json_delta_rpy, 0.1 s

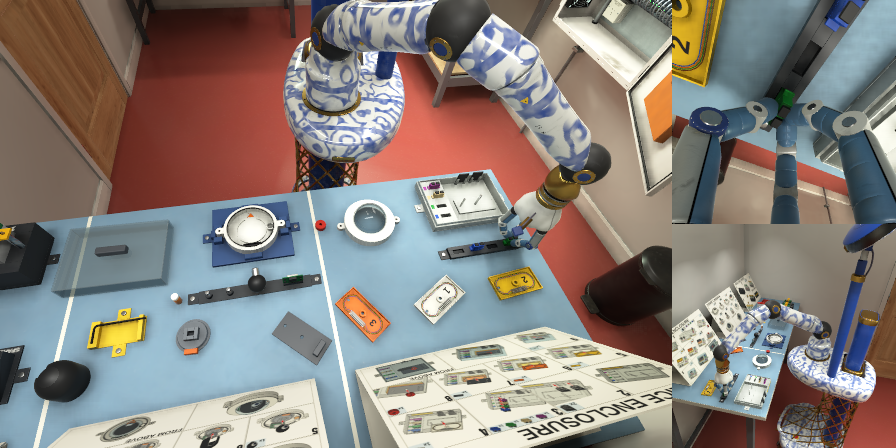R 430 446 884, 0 0 -100, -98 -21 0, 4, tips 0 -14 146, 6 6 143, -5 6 143. Base. Camera 846 -11 1542, -55 4 -84, -1 100 6

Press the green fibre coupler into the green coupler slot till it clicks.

{"arm": {"position": {"x": -2.4, "y": -4.5, "z": 11.7}, "grip": 0.09}}
